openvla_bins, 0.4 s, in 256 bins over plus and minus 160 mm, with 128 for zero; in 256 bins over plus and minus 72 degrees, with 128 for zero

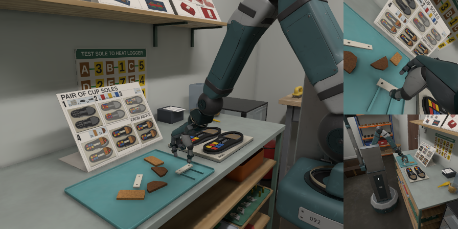R 36 147 887, 3 96 27, -66 -19 73, 33, tips 14 13 124, 15 80 125, 6 43 74. Base. Camera 422, 0 -97 -25

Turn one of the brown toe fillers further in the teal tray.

128 128 128 128 128 128 90 128 128 128 128 128 128 128 128 128 200 128 129
